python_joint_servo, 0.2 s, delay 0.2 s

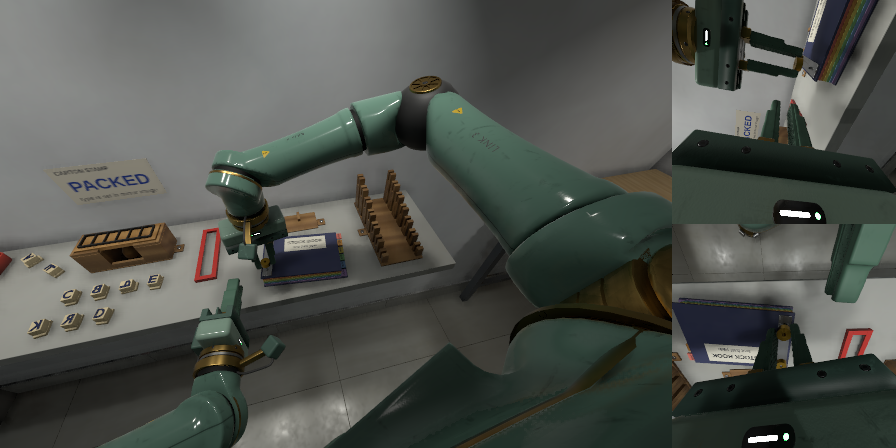R joints 101 24 -108 95 -113 87 -127, 483 -93 77, 0 0 -100, 15 99 0, 19. L joints 55 26 -101 117 111 86 -21, 446 -20 83, 90 -42 -10, -9 4 -100, 12. Torso joints 336. Base. Head -33 46. Camera 134 -45 513, 58 -38 -72, -55 -83 0
right.servo_j([1.763, 0.419, -1.887, 1.653, -1.967, 1.516, -2.221])
right.gripper.move(0.019)
left.servo_j([0.953, 0.451, -1.756, 2.047, 1.946, 1.503, -0.362])
left.gripper.move(0.012)
torso.move(0.336)
base.move(0.000, 0.000, 0.000)
head.move(-0.584, 0.799)

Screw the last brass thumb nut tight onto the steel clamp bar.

right.servo_j([1.753, 0.416, -1.890, 1.647, -1.972, 1.508, -2.219])
right.gripper.move(0.000)
